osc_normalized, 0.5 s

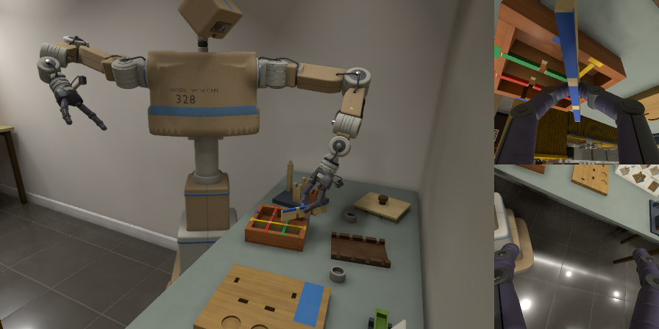R 228 -368 382, 46 58 -67, 89 -33 32, 126, tips 0 -74 146, 0 74 147. L 328 342 109, 11 -46 -88, 96 27 -2, 2, tips 0 8 145, 0 -11 145. Base. Camera 1258 63 596, -94 8 -33, 8 100 1

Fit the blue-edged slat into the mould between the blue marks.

[0.000, -0.002, -0.001, 0.000, 0.000, 0.000, -1.00, 0.000, 0.000, 0.000, 0.000, 0.000, 0.000, -0.170, -0.234, -0.012, -0.019, 0.021, -0.560, 1.00, 0.000, 0.000, 0.000, 0.000, 0.000, 0.000, 0.000, 0.000, 0.000]
